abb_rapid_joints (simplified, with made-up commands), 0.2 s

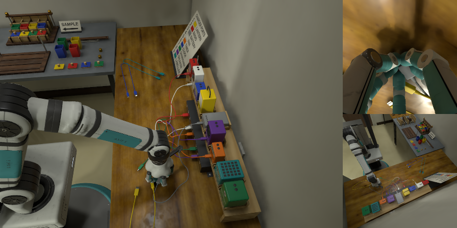R joints -5 17 116 -1 47 119, 522 40 17, 0 -1 -100, -40 -92 1, 20, tips 0 -9 146, 10 -2 146, 14 17 146, -14 18 146, -10 -2 147. Torso joints 470. Base. Camera 511 -348 906, 8 62 -78, 99 -12 1
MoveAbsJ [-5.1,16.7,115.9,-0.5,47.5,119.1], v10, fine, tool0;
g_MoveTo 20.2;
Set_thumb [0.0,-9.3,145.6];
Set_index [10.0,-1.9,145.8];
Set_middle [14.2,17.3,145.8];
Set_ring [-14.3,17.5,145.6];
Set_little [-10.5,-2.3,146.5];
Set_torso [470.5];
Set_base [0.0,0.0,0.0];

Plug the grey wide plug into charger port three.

MoveAbsJ [-7.3,18.2,113.7,-0.4,48.1,121.3], v150, fine, tool0;
g_MoveTo 5.5;
Set_thumb [0.0,-6.6,144.0];
Set_index [4.2,-1.7,142.7];
Set_middle [10.3,14.7,144.2];
Set_ring [-10.5,15.2,143.8];
Set_little [-4.5,-1.5,143.5];
